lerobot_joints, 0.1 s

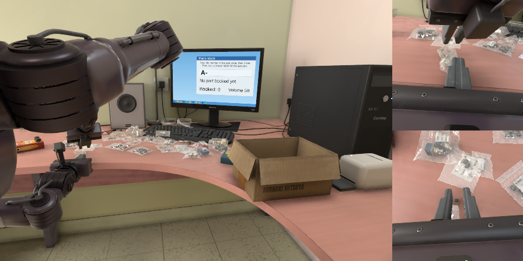R joints 110 28 -127 103 -28 -22 -47, 613 -34 35, 64 31 -70, 43 -90 0, 17. L joints 24 1 -81 83 82 -25 -173, 538 -52 12, 100 6 -3, 6 -100 1, 0. Torso joints 539. Camera -236 -384 321, 96 -10 -26, -10 -99 1
{"right_j1.pos": 109.9, "right_j2.pos": 27.9, "right_j3.pos": -126.6, "right_j4.pos": 102.6, "right_j5.pos": -28.3, "right_j6.pos": -21.5, "right_j7.pos": -46.7, "right_grip.pos": 15, "left_j1.pos": 24.1, "left_j2.pos": 1.1, "left_j3.pos": -81.1, "left_j4.pos": 83.4, "left_j5.pos": 81.6, "left_j6.pos": -25.1, "left_j7.pos": -172.7, "left_grip.pos": 0, "t1.pos": 539.3}

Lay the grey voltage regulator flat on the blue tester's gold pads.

{"right_j1.pos": 109.9, "right_j2.pos": 27.9, "right_j3.pos": -126.6, "right_j4.pos": 102.5, "right_j5.pos": -28.3, "right_j6.pos": -21.5, "right_j7.pos": -46.7, "right_grip.pos": 15, "left_j1.pos": 24.1, "left_j2.pos": 1.2, "left_j3.pos": -81.1, "left_j4.pos": 83.4, "left_j5.pos": 81.5, "left_j6.pos": -25.3, "left_j7.pos": -172.7, "left_grip.pos": 0, "t1.pos": 539.2}
